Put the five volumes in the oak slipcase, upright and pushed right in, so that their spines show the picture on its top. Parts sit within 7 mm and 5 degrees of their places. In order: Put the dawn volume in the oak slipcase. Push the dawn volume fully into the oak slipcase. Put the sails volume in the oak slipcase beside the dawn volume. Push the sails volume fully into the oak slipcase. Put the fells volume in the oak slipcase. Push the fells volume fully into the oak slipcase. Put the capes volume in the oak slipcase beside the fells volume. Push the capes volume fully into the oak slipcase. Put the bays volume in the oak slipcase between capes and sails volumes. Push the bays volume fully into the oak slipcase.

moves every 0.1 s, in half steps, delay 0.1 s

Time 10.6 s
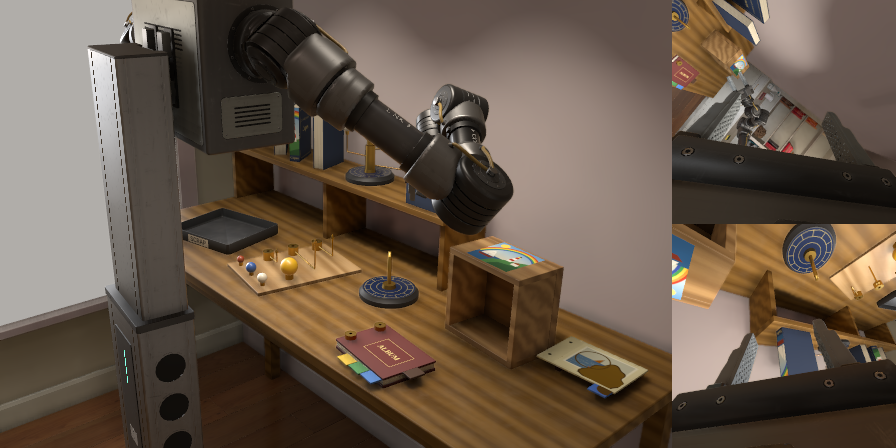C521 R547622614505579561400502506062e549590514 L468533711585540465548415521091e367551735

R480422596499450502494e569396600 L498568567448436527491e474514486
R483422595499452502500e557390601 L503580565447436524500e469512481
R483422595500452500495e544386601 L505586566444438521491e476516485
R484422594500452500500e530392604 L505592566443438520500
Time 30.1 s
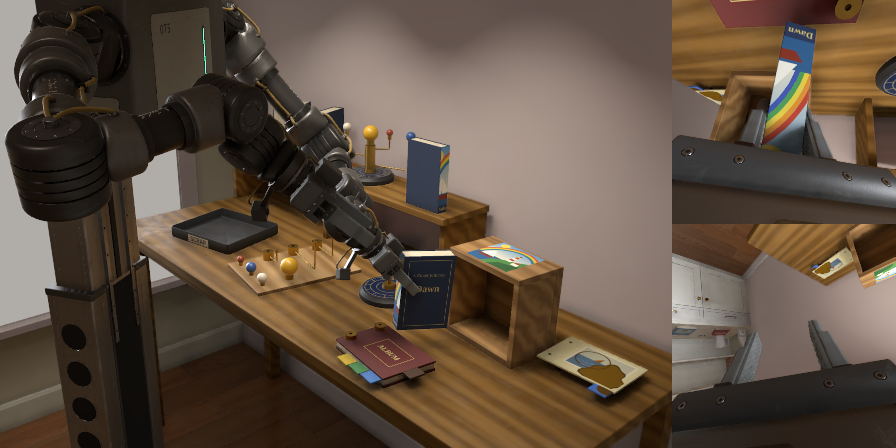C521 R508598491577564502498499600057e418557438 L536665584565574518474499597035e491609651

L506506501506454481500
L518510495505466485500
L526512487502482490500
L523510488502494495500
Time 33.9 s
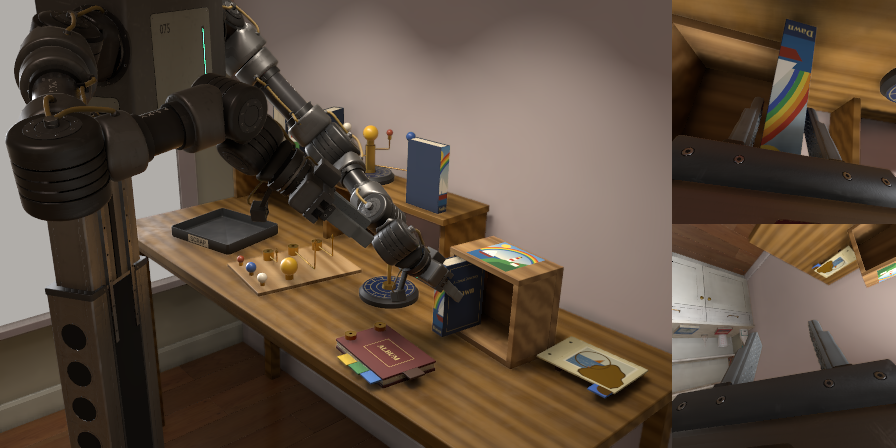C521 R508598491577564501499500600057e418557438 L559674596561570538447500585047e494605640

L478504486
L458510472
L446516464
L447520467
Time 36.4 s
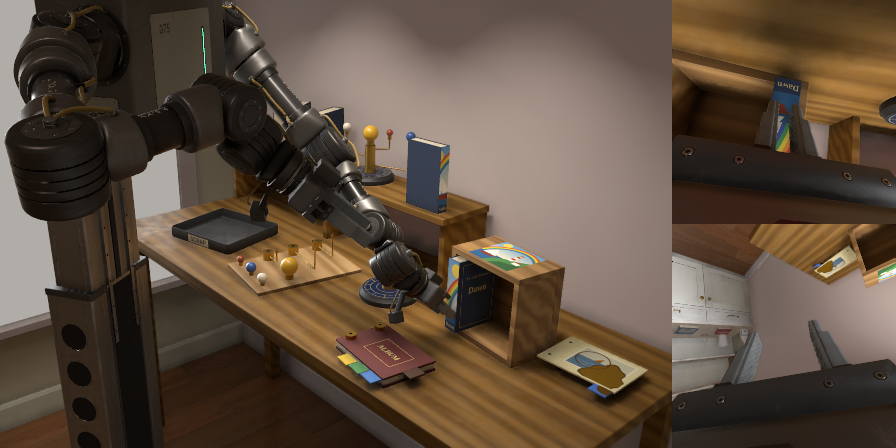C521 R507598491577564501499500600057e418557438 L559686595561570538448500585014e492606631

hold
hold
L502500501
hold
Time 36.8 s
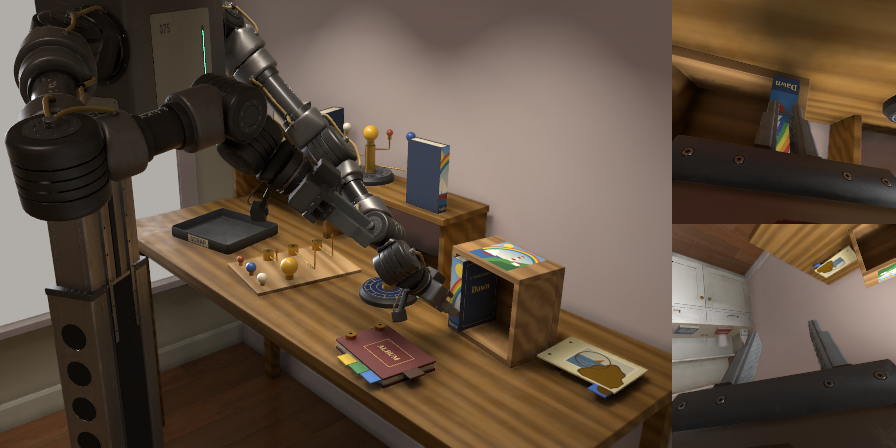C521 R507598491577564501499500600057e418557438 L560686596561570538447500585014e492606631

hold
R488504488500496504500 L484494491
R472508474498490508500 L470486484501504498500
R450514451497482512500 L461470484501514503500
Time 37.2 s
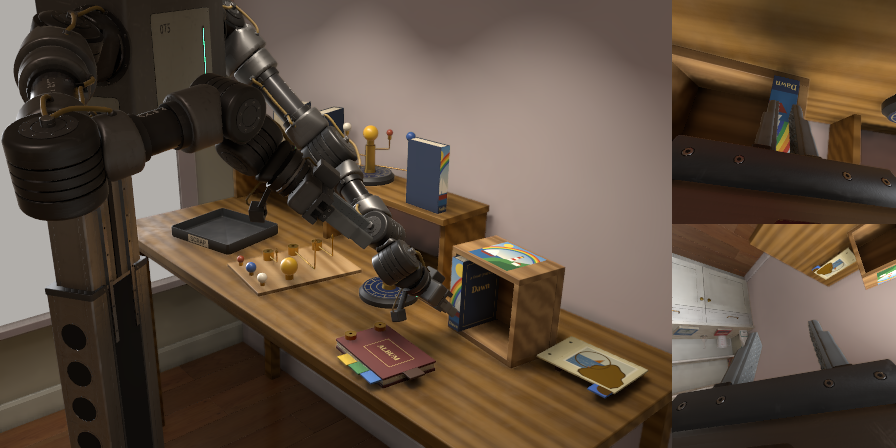C521 R506599490576565502497500600057e417557438 L558685595561570538447500585014e492606632

R429518434495474515500 L465450495501526507500
R417522422496470518500 L474428508500542513500
R415522422496470518500 L483414518500552515503
R418522421495472515500 L492404527498558514500
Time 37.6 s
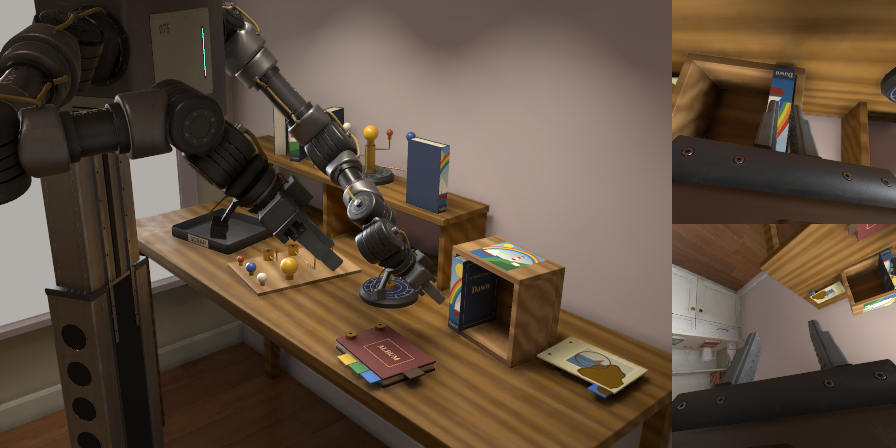C521 R492603476567573513480501598057e398552433 L552674594564573525467497594014e494606646

R419522421497472512500 L491402529499560513509e481502614
R420524420498472508500 L490396531498560505500e466506603
R418526419499472506500 L488388532496560500513e454514587
R419526417501472503500 L488384536495558491500
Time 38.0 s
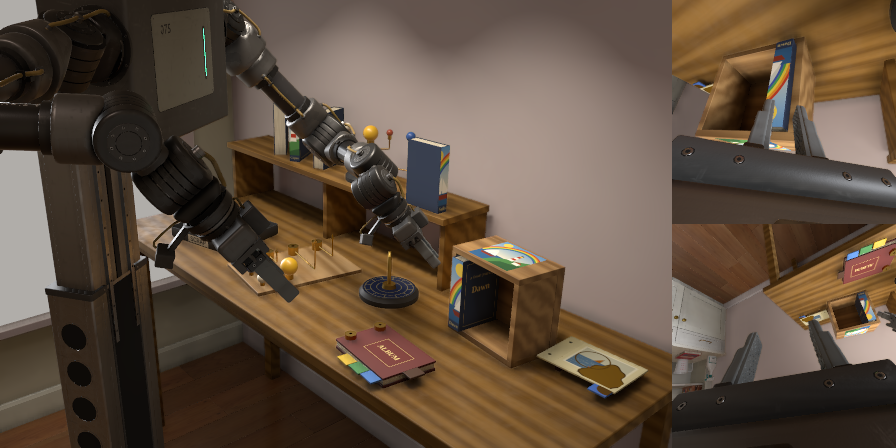C521 R476607461558578524461501592057e378544432 L550654600563577498506498600030e491606670

R420528420503474499500 L488382541491558485515
R424528421504476495500 L488384541489554480500
R424528421505476494497 L487388538488552479508
R425526419506476492500 L487410529490542482500
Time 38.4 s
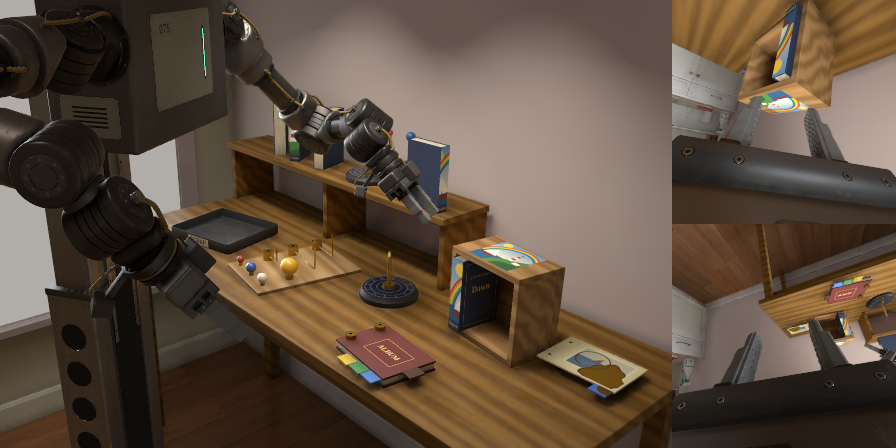C521 R461613445554577535446499584057e366537434 L547631607565570469543500590057e485604688

R429526426507478490500 L489436519495530487500
R444522439506482492500 L496466509497516492500
R462516458505488494500
R483508479502494496500
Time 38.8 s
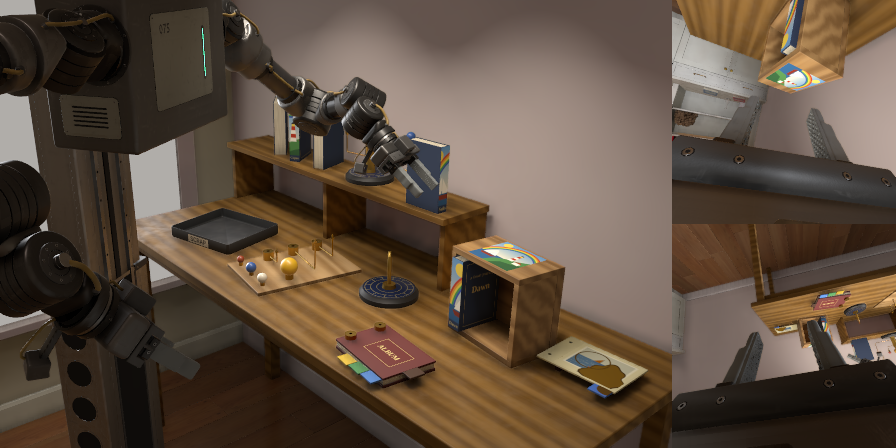C521 R448617432553572546435500576054e364536435 L545620611563563455558499581058e483596701

hold
hold
hold
hold
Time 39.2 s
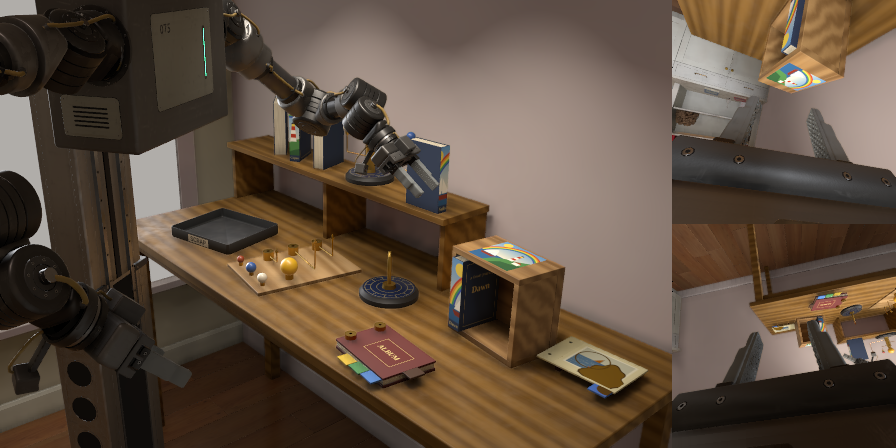C521 R446618430553571547433500575054e364536435 L546621611563563455558500581058e483596702

hold
hold
R502502501 L502500501
hold
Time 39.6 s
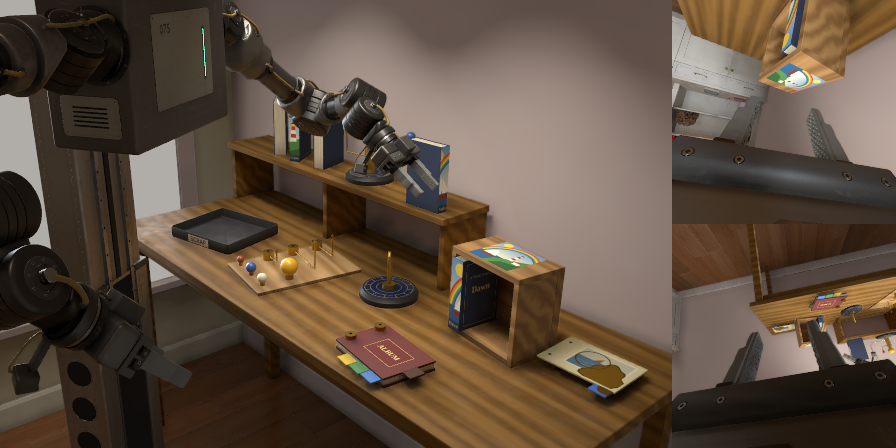C521 R446618430553571547433500575054e364536435 L546621611563563455558500581058e483596702

L502500501
hold
R500500500
hold
B500500502
B500500508
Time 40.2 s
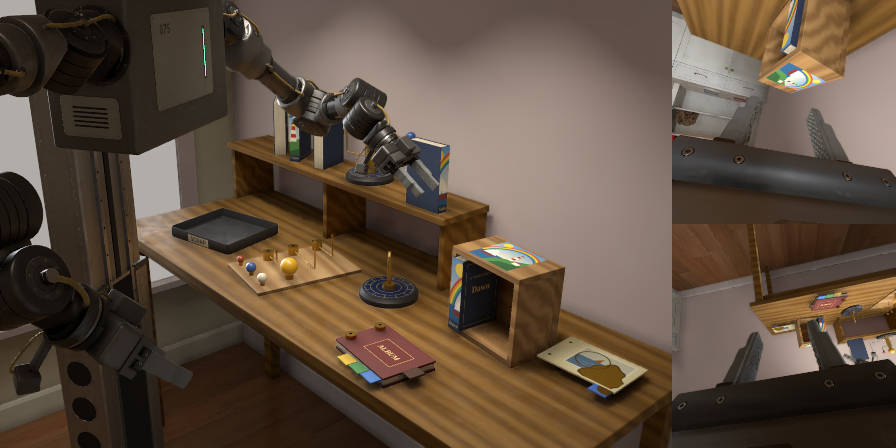C521 R447618430553571547433500575054e364537435 L546621611563563455558500581058e483596702

B500500518
B500500529
R503500503 L500500504 B500500539
R503500503500498500500 B500500547
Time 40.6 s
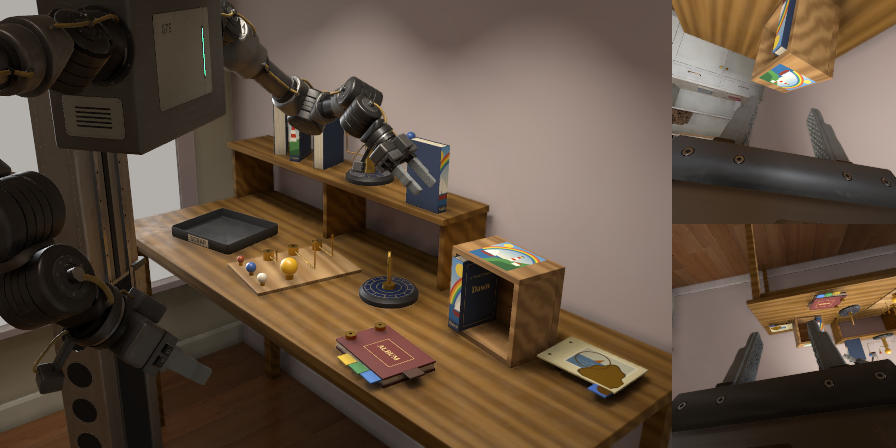C521 R454618432551571549430500572054e371537434 L545620617565563458555499584058e478596705

R503498503 B500500555
R502498501 B500500562
L499500502 B500500568
R502500501 B500500574
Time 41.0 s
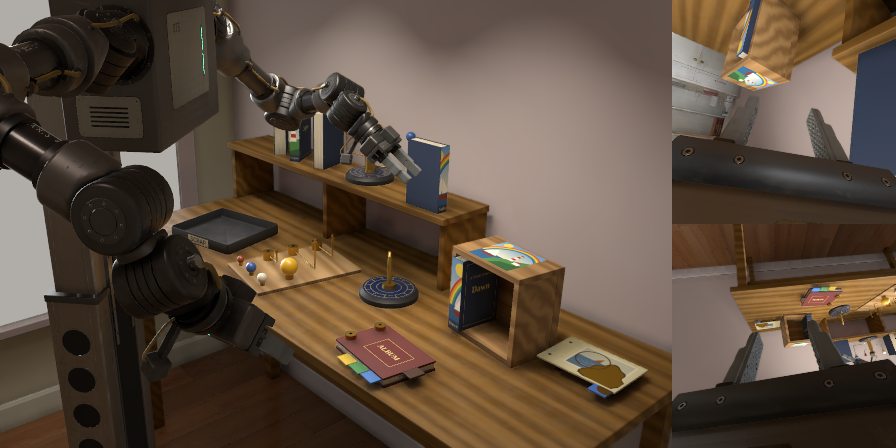C521 R478618444542571557420500560054e396537432 L540620641571563468541500591058e460596717

B500500578
L499500502 B500500584
B500500585
R499498502 L499500502 B500500586
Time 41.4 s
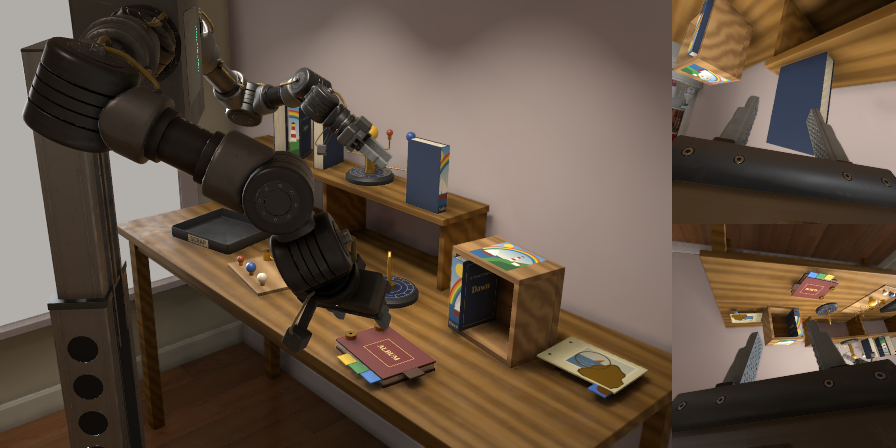C521 R509618466529571565408500540054e432537437 L525621672576563485520500598058e431596729

B500500585
B500500585
B500500583
B500500578
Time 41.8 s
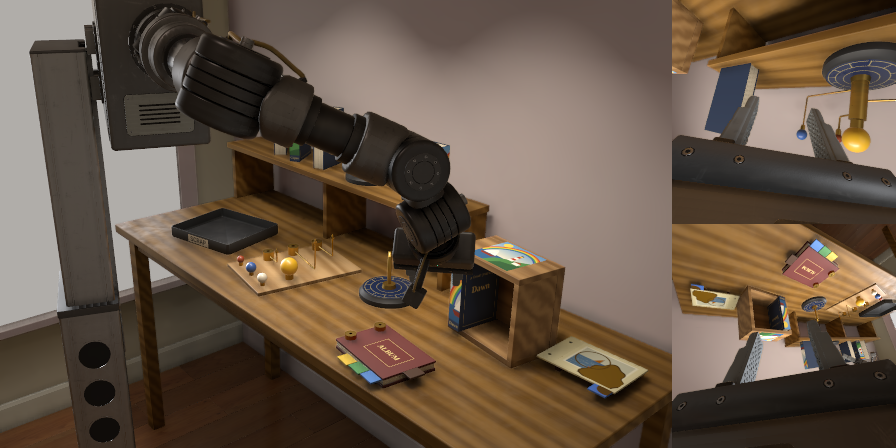C521 R537618499512571569401500517054e469537451 L502621702578563504496500600058e396596734

B500500573
B500500569
B500500562
B500500553
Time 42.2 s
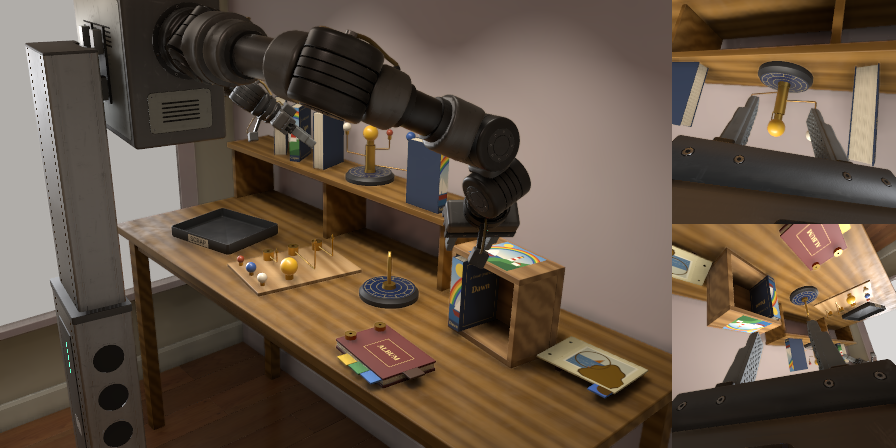C521 R554618532497571570400500495054e498537471 L476621723575563520474500597058e366596732

R499500497 L501500498 B500500546
B500500537
B500500527
R499500497 L503498499 B500500518
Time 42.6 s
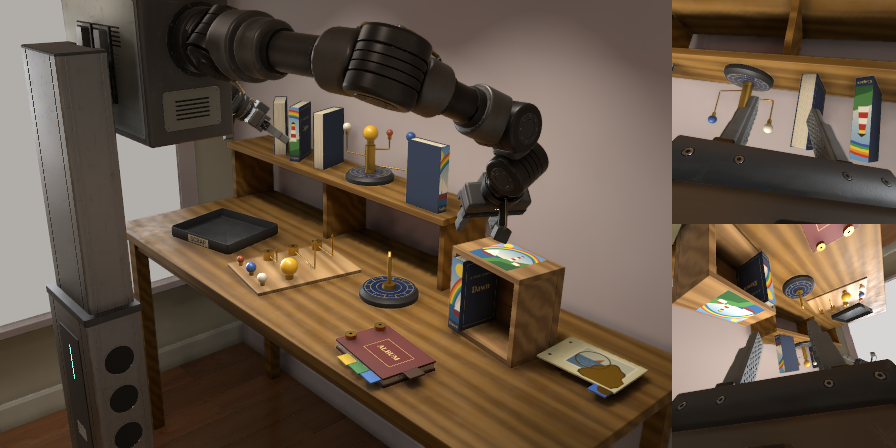C521 R560618554487571569402500482054e514537486 L458621733572563530462500592058e347596727

R500500496 B500500509
L503500499 B502500509
B505500520
B510500537
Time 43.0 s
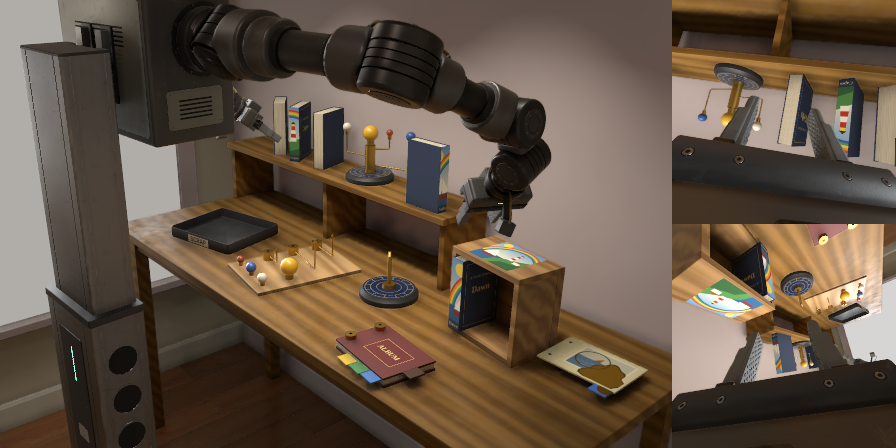C521 R562618560485571569402500478054e518537491 L453620736570563533458500591058e343596725

R501500507 L498502505 B514501552
R499500511 B517501562
R500500509 B519501570
R498500504 B520501573
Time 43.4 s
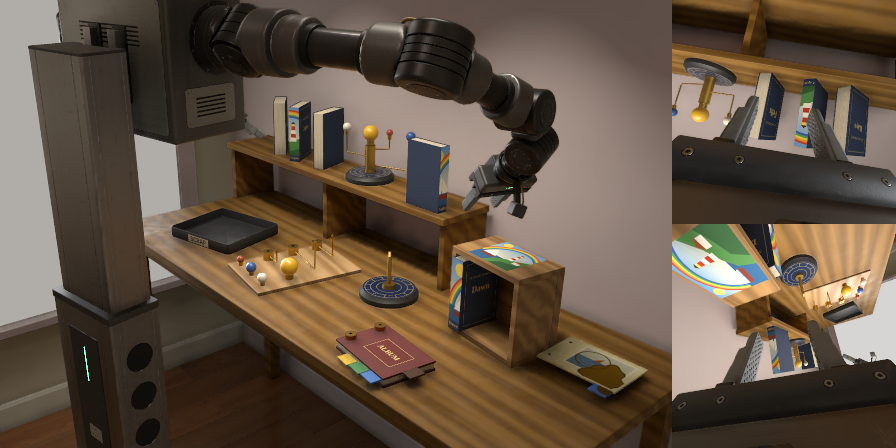C521 R568618587475571566406500465054e534537513 L437620746565563542446499584058e329596721

B520501574
B519501571
L498500499 B517501563
B514501550
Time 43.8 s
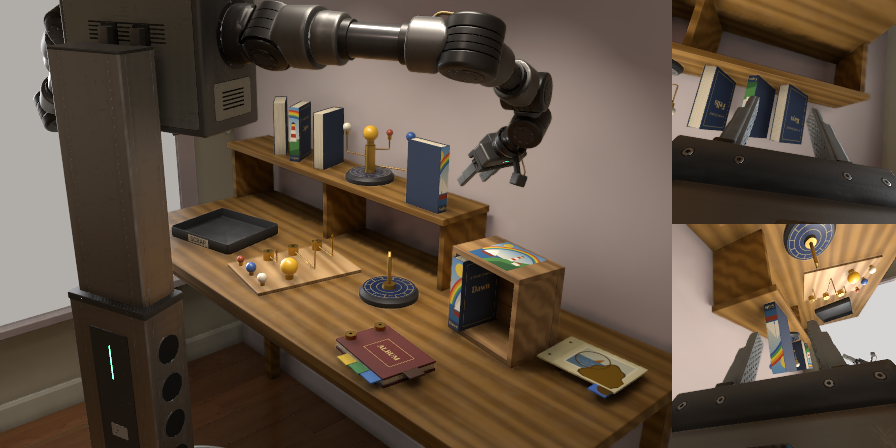C521 R571618630462571560416500446054e553537550 L409621758555563555430499571058e309596711

R499498497 B510501536
R501498494 L502496496 B505500519
hold
R502498490500502500500 L504496495500500500500
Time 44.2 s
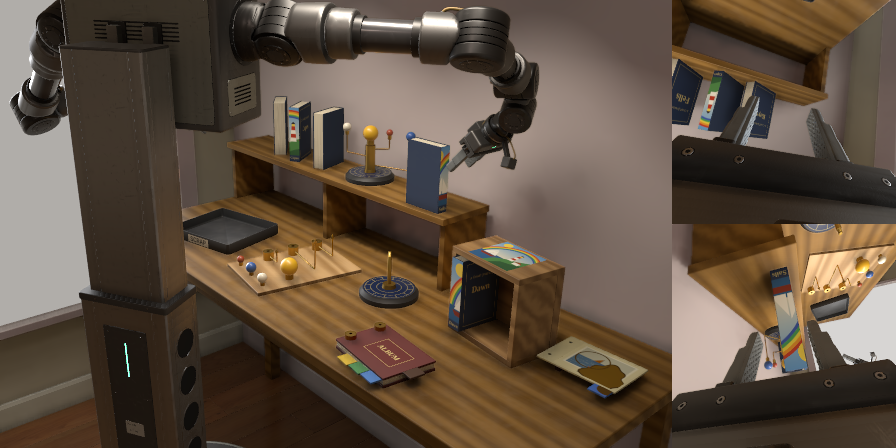C521 R569618654456571554422500437054e560537572 L393621763549563560422500563058e300596704

hold
R500500500
hold
hold
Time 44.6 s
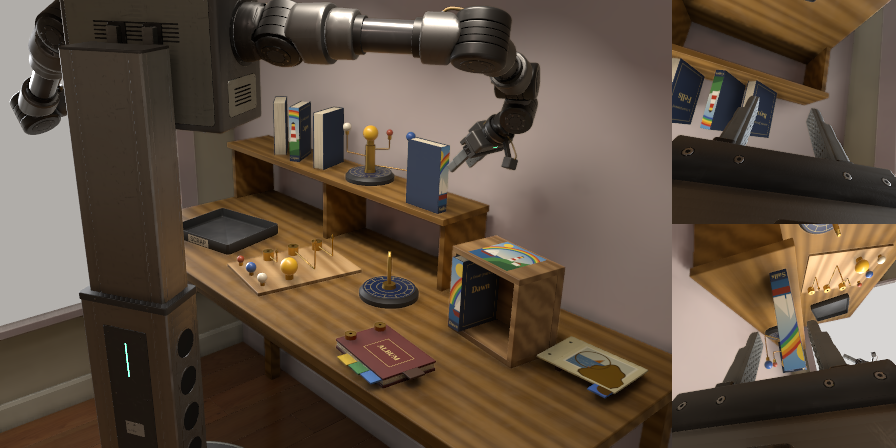C521 R569618652456571555422500438054e560537571 L394620762549563560422500563058e300596704

hold
hold
R493504506
R486510516
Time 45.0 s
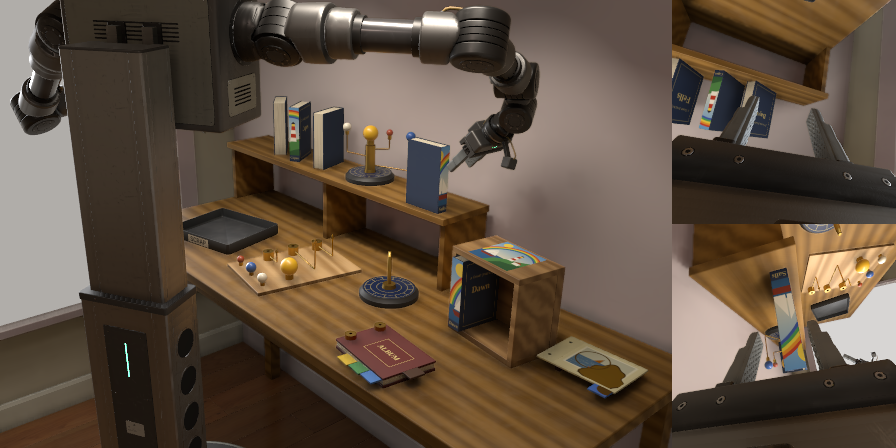C521 R569618653456571555422500438054e560537571 L394621762549563560422500563058e300596704

R472522531
R462530544
R453534551
R456534548502500501500
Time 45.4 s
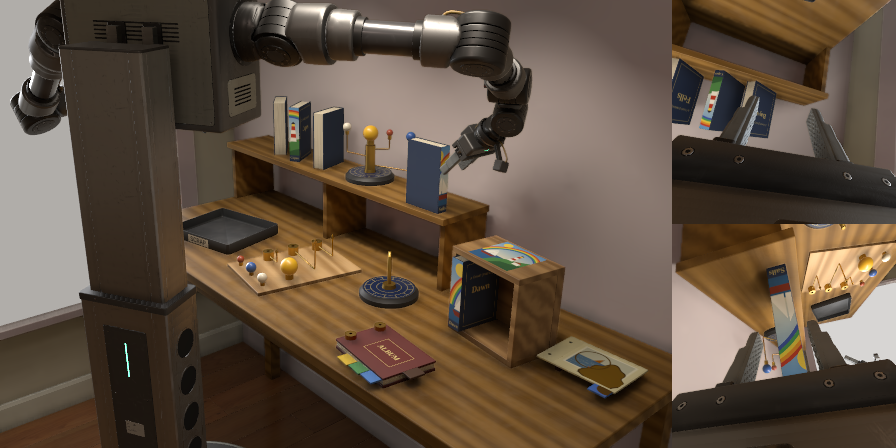C521 R564622658456571555422500438054e561539573 L394621762549563560422500563058e300596704

R465526537
R478516525
R488506512
hold
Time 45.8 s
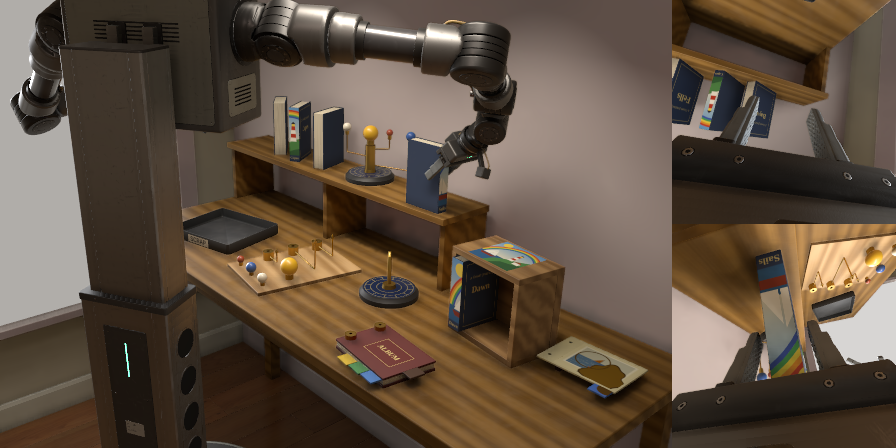C521 R557627666456571555422500438054e561544578 L394621762549563560422500563058e300596704

hold
R500500500500500500460
R500500500500500500460
R500500500500500500460
hold
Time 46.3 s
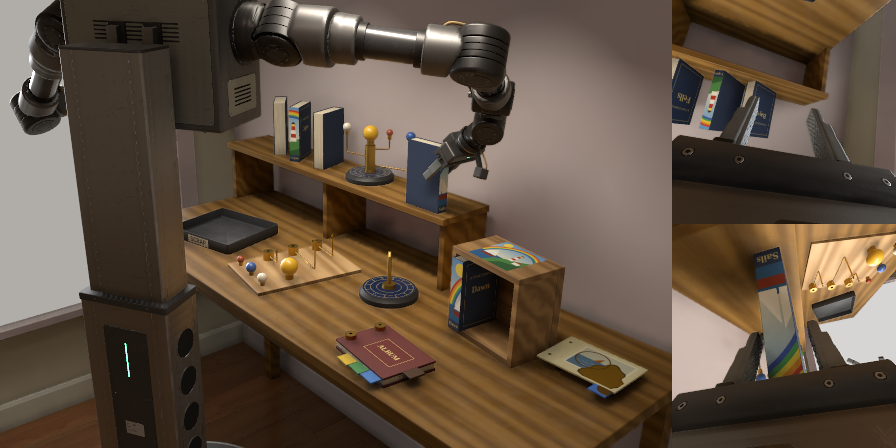C521 R557628666456571555422500438054e562545578 L394621762549563560422500563058e300596704

R500500500500500500460
hold
hold
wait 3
R497488497500502500500 L515500500
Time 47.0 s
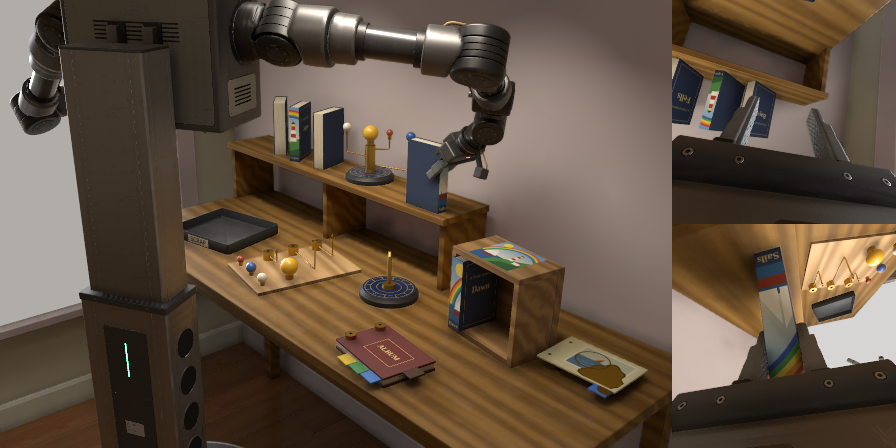C521 R557628666456571555422500438031e562545578 L394621762549563560422500563058e300596704

R492478490500504500500 L536502499500498500500
R479476473504514500500 L567504498501496498500
R463484452508524502500 L590504495501494498500
R441490427509536504500 L605504491501494498500
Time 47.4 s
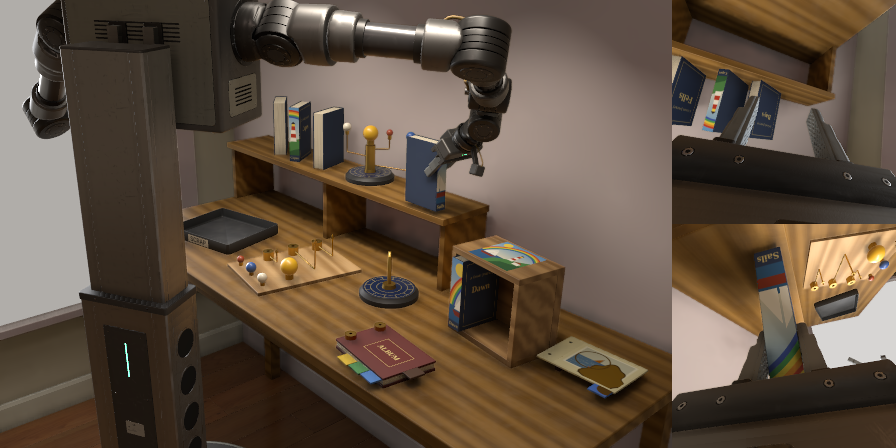C521 R555625663460571558418501443031e561541574 L403621762548563561421500562058e307599706

R430492413511542505500 L611500489500494500500
R426496407511546505500 L610500486
R427500405509548504500 L610498486499496502500
R433508406506550505500 L608498486497496501500e609506517
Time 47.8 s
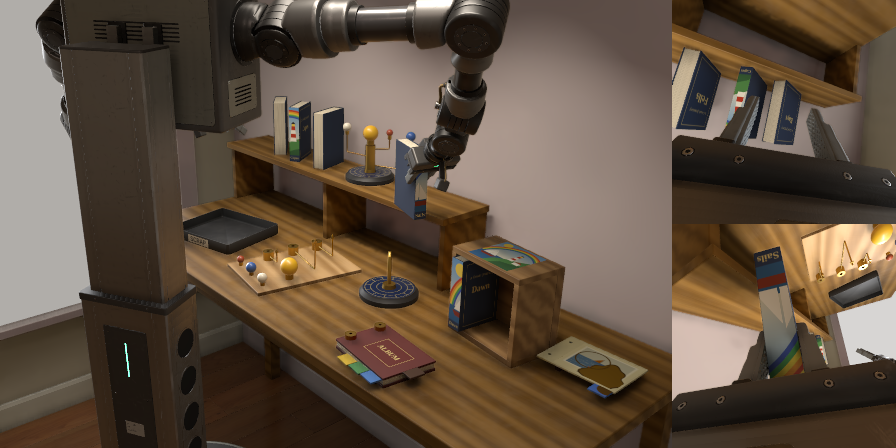C521 R541625647479566572405502469031e556527562 L425622760546563563419500559058e329606710

R440520405505550504500 L609494482497496501503e609496517
R453536401500554504500 L610492480497496503500e611492513
R466550401494554504500 L609490477494496504500e615488509
R483568402489556504500 L608490475494496504500e614482501
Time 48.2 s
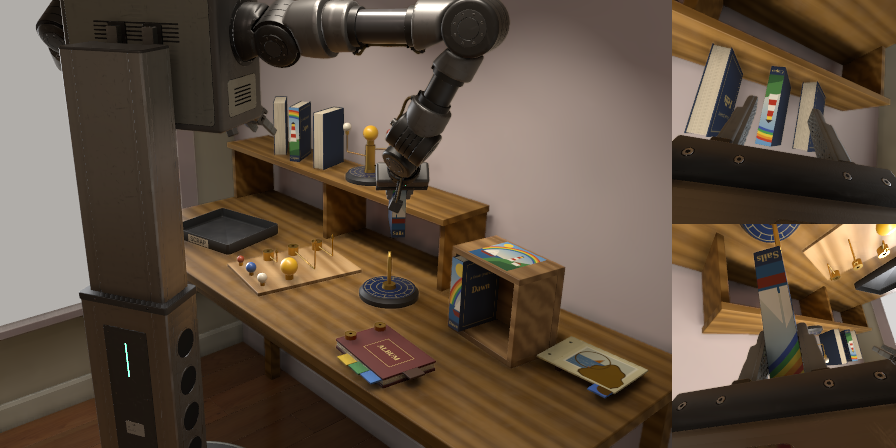C521 R531631628505566575400501506031e556530561 L447621756543565563418500557061e351606712

R493582404485554504500e504642535 L608488475494498504500
R502592409480554504500e487632514 L605490473494498504500
R507592413480552506500e474604490 L597486476494498504500
R511580419486548502500e466584473 L571490480
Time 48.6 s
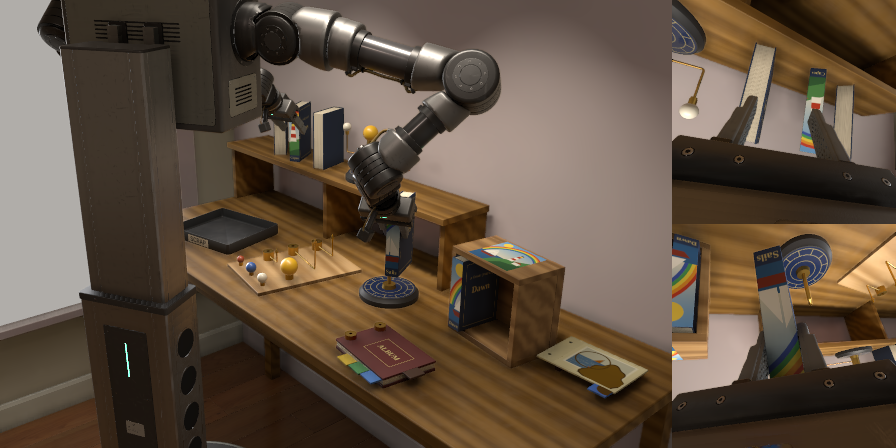C521 R530647609528575559409501542031e556555567 L468619751540569560416500555061e373602712

R513570424493544501500e462566463 L548492487497500501500
R516554431499540497500e458548448 L523496493
R520534441505534494500e453530435 L510496498
R523518449511530490500e449520428
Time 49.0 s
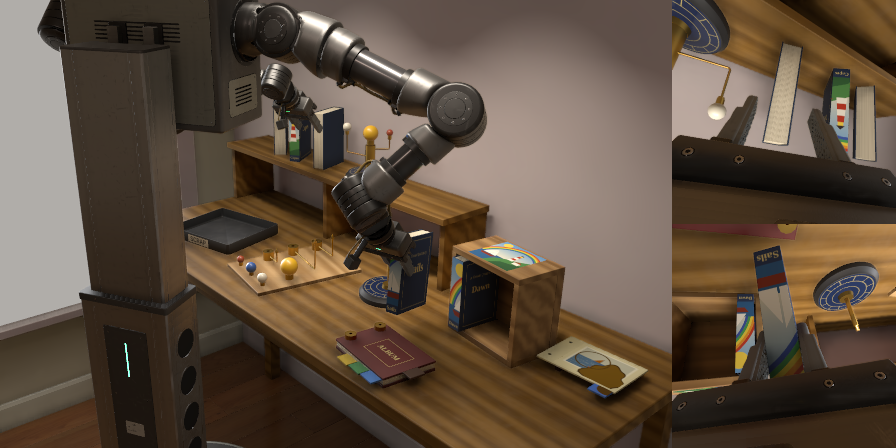C521 R533661594543579544426503567031e549568560 L478617749539571559416500554061e384597711

R525512450514528489500e445516429
R531516446517530486500e439520431 L498500499
R544520439519532482500e433526434
R546524446516528483500e441524447
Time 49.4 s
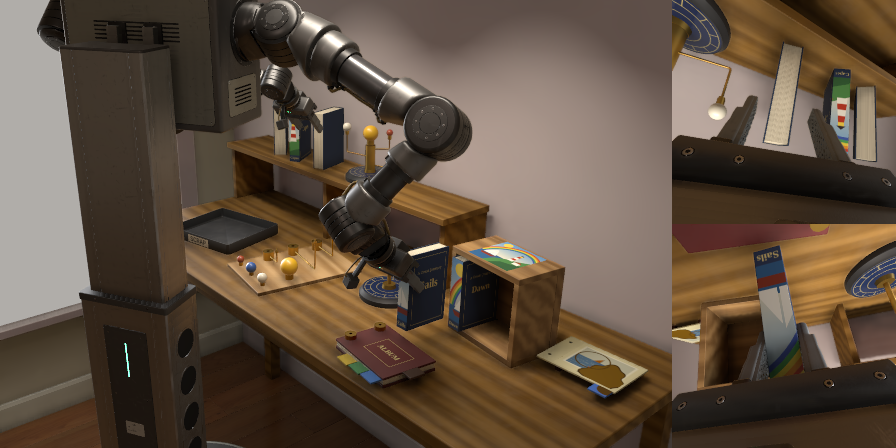C521 R538665583557571541441501581031e539572547 L478617749539571559416500555061e384597712

R540524465511516490500e460516466
R527518490e479508484
R512506499502502496500
hold
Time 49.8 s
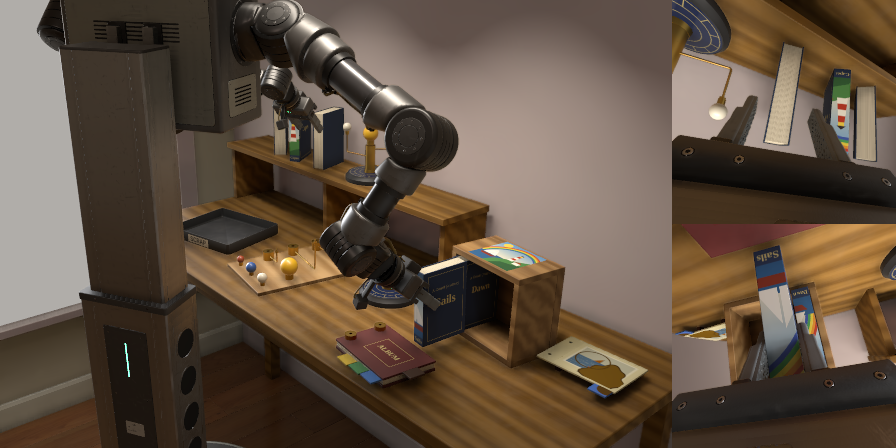C521 R545670577565566538449499586031e532575540 L478617748539571559416500555061e384597712

R497496501
hold
hold
R498496499503500497500
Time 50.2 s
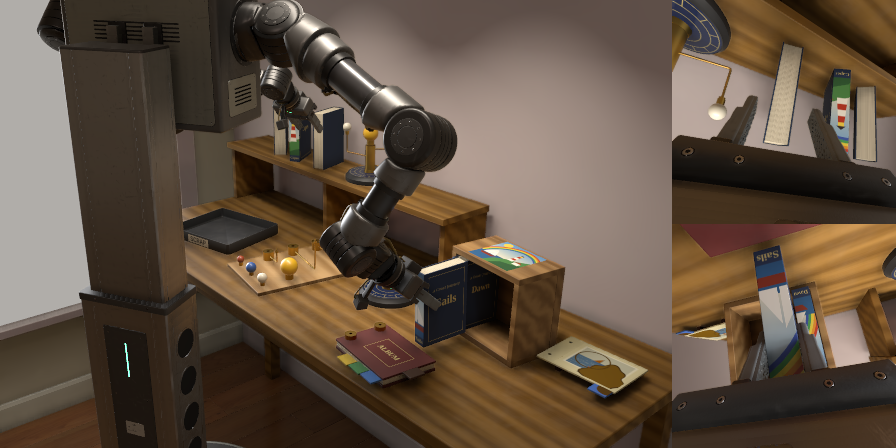C521 R545670577565566538450500587031e531575539 L478617749539571559416500555061e384597712

R497494501 L497500501
hold
hold
hold
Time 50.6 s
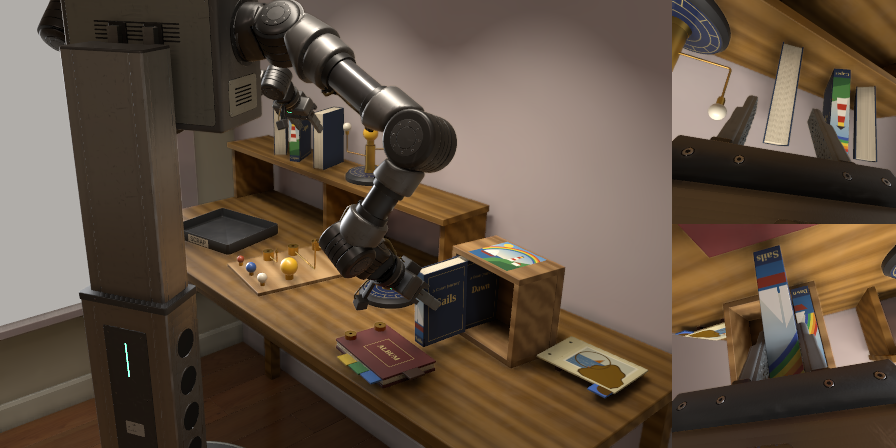C521 R545670577565565538450499587031e531575539 L478618749539571559416500555061e384597712

hold
R506500505500500496500
R516506509
R517514510e493508497
R512518508502500496500e486510492
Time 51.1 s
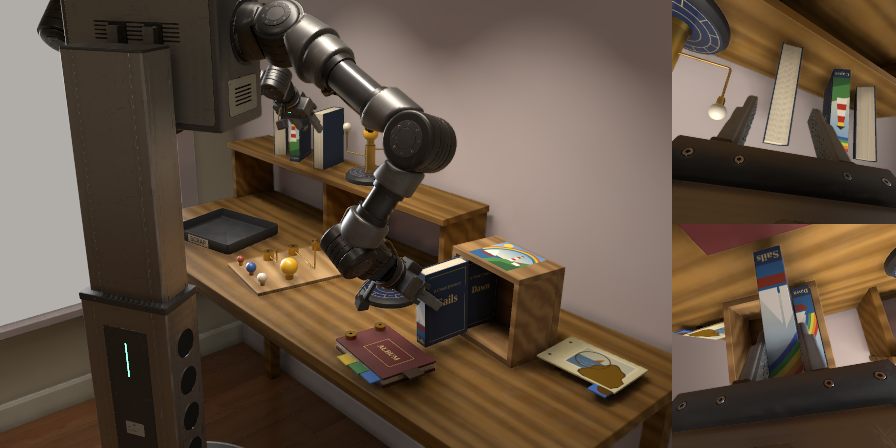C521 R546671578566565538450500587031e531576540 L478618749539571559416500555061e384597712

R504512502e484510491
R501504503e493506497
R505500504e499502502
R511500509e505500504
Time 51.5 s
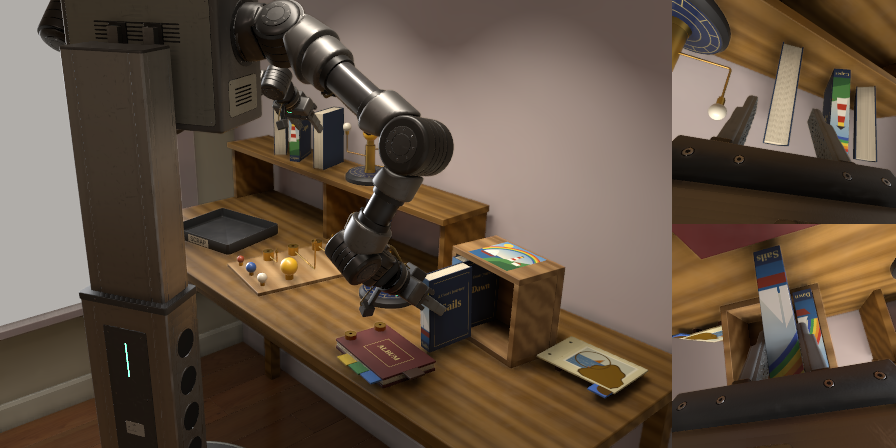C521 R548674579566564538450500587031e529577539 L478617749539571559416500555061e384597711

R517500510e506498505
R519500511 L497500501
R520494514500500500500
R525490518497500503500
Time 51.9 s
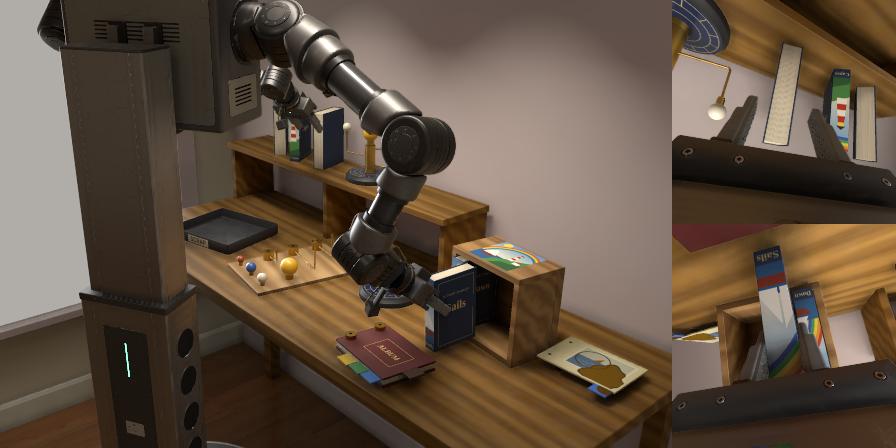C521 R552675581566564538450500587031e531577540 L478618749539571559416500555061e384597712

R534488527496498505500
R544490533498498505500e549470538
R543492535
R538494533500500500500
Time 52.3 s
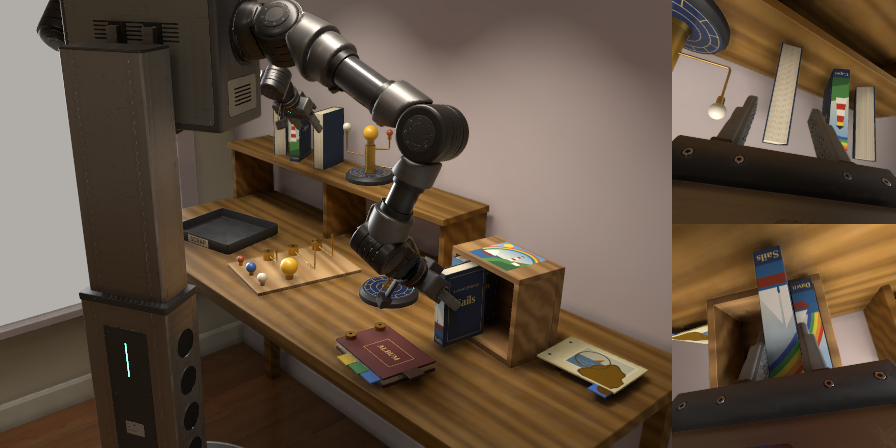C521 R558674585563568537449500586031e538572545 L477617749539570559416500555061e384597711

R522494523
R511494514501500498500
R502496505
R502500501500500500512
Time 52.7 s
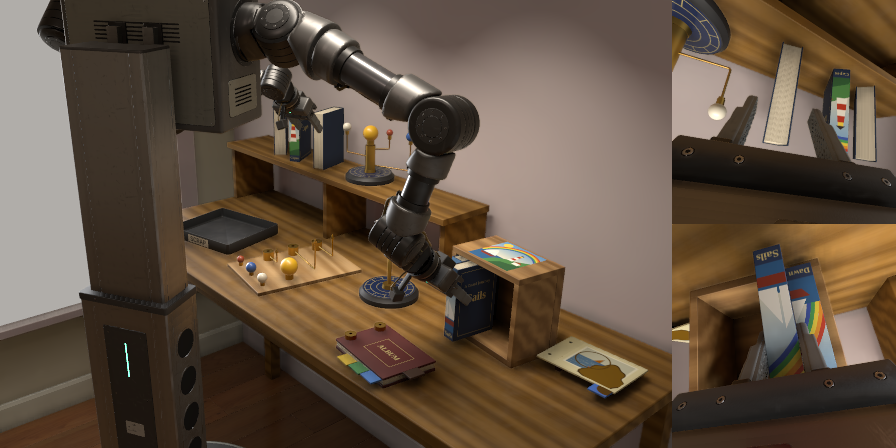C521 R564674590563569536450500587031e542570549 L478617749539571559416500555061e384598711

hold
hold
hold
R499502497
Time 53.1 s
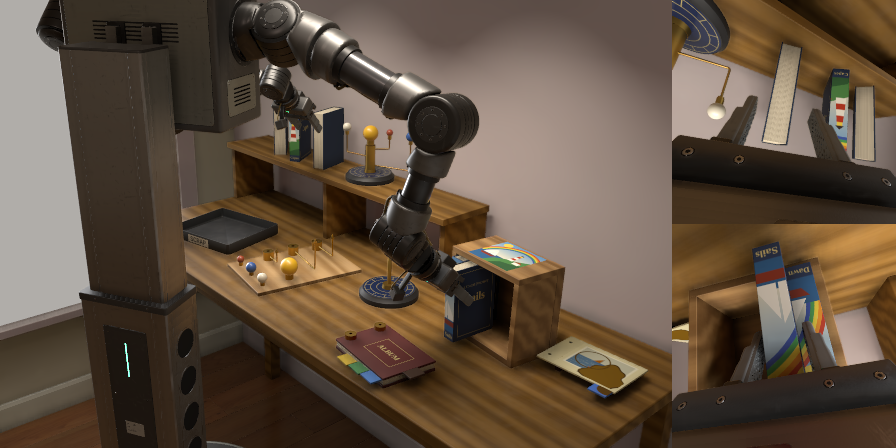C521 R564674590563569536450500586043e542570549 L477617749539570559416500555061e384597711

R480506486
R457512474
R441516466
R444520468
